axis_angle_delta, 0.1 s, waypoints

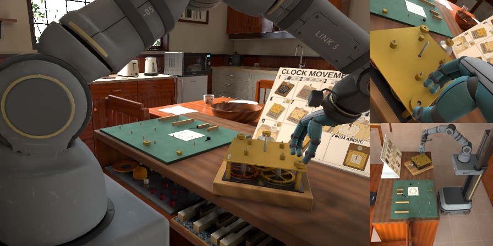R 520 -113 113, -17 13 -98, 66 75 -2, 31, tips 13 17 104, 20 61 105, 5 61 105. Base. Camera -28 -344 323, 65 71 -26, 74 -67 1

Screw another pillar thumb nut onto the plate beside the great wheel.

position: -0.4 -0.1 -0.7; rotation: 0.00 0.01 1.00 51.5; gripper: 3.2; thumb: 0.0 0.0 0.0; index: 0.0 0.0 0.0; middle: 0.0 0.1 0.0
base: 0.0 0.0 0.0
